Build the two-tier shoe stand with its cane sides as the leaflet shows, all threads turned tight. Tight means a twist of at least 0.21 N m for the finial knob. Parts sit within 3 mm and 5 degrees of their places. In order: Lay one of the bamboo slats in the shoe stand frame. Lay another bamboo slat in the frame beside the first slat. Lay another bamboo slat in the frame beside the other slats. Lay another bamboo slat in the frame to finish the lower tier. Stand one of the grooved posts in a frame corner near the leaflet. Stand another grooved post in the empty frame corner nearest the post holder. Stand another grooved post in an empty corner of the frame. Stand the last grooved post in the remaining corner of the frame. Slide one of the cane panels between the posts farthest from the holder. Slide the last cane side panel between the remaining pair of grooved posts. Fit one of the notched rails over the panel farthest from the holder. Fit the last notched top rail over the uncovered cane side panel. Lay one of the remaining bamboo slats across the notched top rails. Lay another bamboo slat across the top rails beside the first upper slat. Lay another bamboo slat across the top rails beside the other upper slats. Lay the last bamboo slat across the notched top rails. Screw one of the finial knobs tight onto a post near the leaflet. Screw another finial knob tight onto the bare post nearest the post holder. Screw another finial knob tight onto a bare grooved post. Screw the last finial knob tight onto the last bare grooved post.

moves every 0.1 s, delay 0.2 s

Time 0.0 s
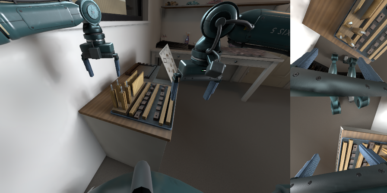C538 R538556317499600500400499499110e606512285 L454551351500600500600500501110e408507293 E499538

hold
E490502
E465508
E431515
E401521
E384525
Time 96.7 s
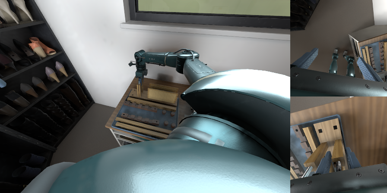C547 R493623400500600500527500596040e544552348 L384547294500600500575500566110e387503220 E458547

hold
hold
hold
hold
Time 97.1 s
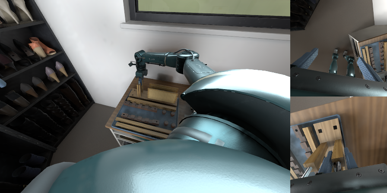C547 R493623400500600500527500596024e544552348 L384547294500600500575500566110e387503220 E458547

hold
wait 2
R500489500
R501476500
R505461501
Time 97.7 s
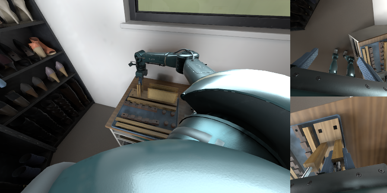C547 R492622400500600500527500596023e544551348 L384547294500600499575500566110e387503220 E458547

R509450501
R516445501
R523446501
R532454502
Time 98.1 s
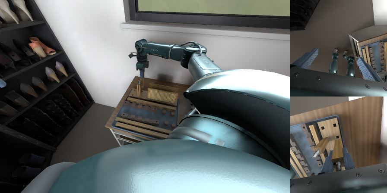C547 R497602400500600500527500596023e550544348 L384547294500600500575500566110e387503220 E458547

R540467503
R545497503
R546525503
R546540503
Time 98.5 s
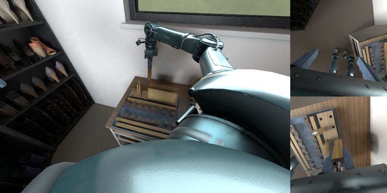C547 R513589401500600500527500596023e562539345 L384547294500600500575500566110e387503220 E458547

R544541503
R541539502
R537535502
R528526502
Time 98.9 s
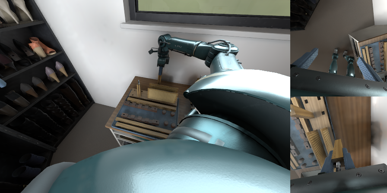C547 R532606402500600500527500596023e573543340 L384547294500600500575500566110e387503220 E458547

R518516501
R509507500
hold
hold
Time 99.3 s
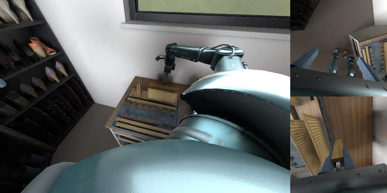C547 R541614402500600500527500596023e577545338 L384547294500600500575500566110e387503220 E458547

hold
B498499500
B492495500
B484490500
B475485500
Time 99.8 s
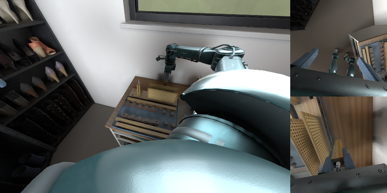C547 R541614402500600500527500596023e577545338 L384547294500600499575500566110e388503220 E458547

B467480500
B460475499
B454472499
B449469500
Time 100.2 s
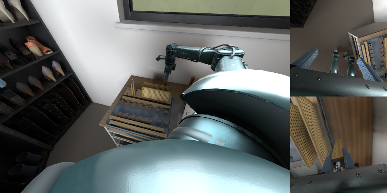C547 R541614402500600500527500596023e577545338 L384547294500600500575500566110e388503220 E458547

B446467500
B444465499
B442465499
B442464500
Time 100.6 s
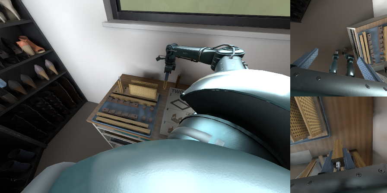C547 R541614402500600500527500596023e577545338 L384547294500600500575500566110e387503220 E458547

B444465500
B447467499
B450470499
B456474500
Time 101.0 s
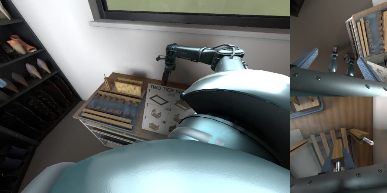C547 R541614402500600500527500596023e576545338 L384547294500600500575500566110e387503220 E458547

B462477500
B469481500
B477486500
B486491500
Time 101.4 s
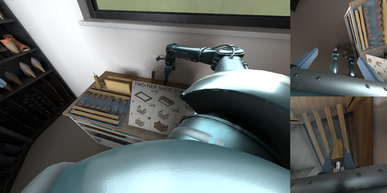C547 R541614402500600500527500596023e576545338 L384547294500600500575501566110e387503220 E458547

B494496500
hold
hold
hold
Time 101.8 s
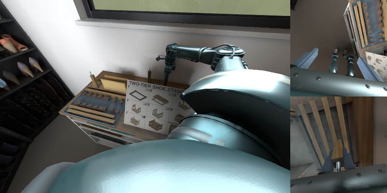C547 R541614402500600500527500596023e577545338 L384547294500600500575500566110e388503220 E458547

hold
R512500501
R525499503
R540498504
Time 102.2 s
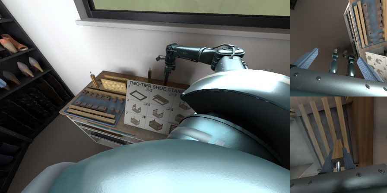C547 R543614403500600500527500596023e577545338 L384547294500600500575500566110e388503220 E458547

R552498505500501500500
R560499506
R561499507
R559498507
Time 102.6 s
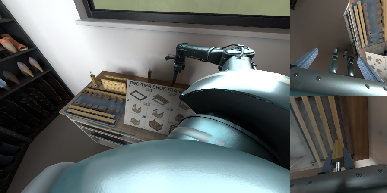C547 R564613405500600500528500596023e583543334 L384547294500600500575500566110e387503220 E458547

R554497506
R541498504500501499500
R525499503
R512500502
